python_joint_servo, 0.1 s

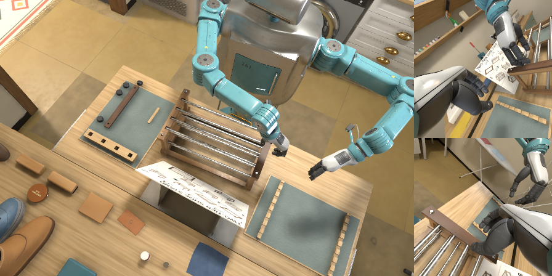R joints 102 -12 -85 58 103 -73 -16, 441 162 247, -5 -21 -98, 5 98 -21, 38, tips 15 20 125, 21 74 126, 4 72 125. L joints 96 84 -82 108 111 -47 -23, 488 339 284, 23 -19 -95, -73 62 -30, 20, tips 15 -29 124, 21 -64 125, 4 -64 125. Torso joints 342. Base. Camera 971 71 1271, -41 -12 -90, -39 92 5
right.servo_j([1.783, -0.206, -1.483, 1.020, 1.790, -1.282, -0.285])
right.gripper.move(0.038)
right.move_thumb(0.015, 0.020, 0.125)
right.move_index(0.021, 0.074, 0.126)
right.move_middle(0.004, 0.072, 0.125)
left.servo_j([1.679, 1.469, -1.425, 1.882, 1.942, -0.816, -0.393])
left.gripper.move(0.020)
left.move_thumb(0.015, -0.029, 0.124)
left.move_index(0.021, -0.064, 0.125)
left.move_middle(0.004, -0.064, 0.125)
torso.move(0.342)
base.move(0.000, 0.000, 0.000)

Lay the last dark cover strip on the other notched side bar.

right.servo_j([1.783, -0.207, -1.483, 1.018, 1.790, -1.282, -0.286])
right.gripper.move(0.057)
right.move_thumb(0.015, -0.004, 0.125)
right.move_index(0.017, 0.098, 0.126)
right.move_middle(0.006, 0.047, 0.095)
left.move_index(0.021, -0.065, 0.125)
left.move_middle(0.004, -0.065, 0.125)
